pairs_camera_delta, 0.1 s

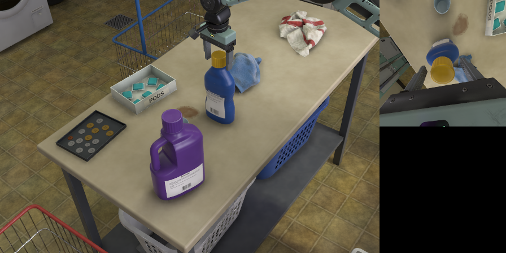R 92 -212 1464, 7 72 69, -69 -46 55, 82. Camera 1092, -6 -73 -68

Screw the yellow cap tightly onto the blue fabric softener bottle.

position x=+0 y=+0 z=+0 rotation rx=-0.1 ry=+0.0 rz=+0.0 grip=-1
